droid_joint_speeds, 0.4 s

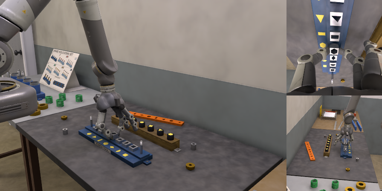R joints 6 37 1 128 -37 19 23, 464 -76 907, 1 -14 -99, 100 -3 1, 22, tips 0 -24 175, 30 98 175, 0 21 177, -30 95 176. Torso joints 880. Camera -182 -915 1382, 67 69 -29, 71 -70 0

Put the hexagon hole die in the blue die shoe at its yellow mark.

[-0.02, 0.04, -0.02, -0.01, 0.00, -0.03, 0.03, 0.95, 0.000, 0.000, 0.000, 0.000, 0.000, 0.000, 0.000, 0.000, 0.000, 0.000, 0.000, 0.000, 0.000]
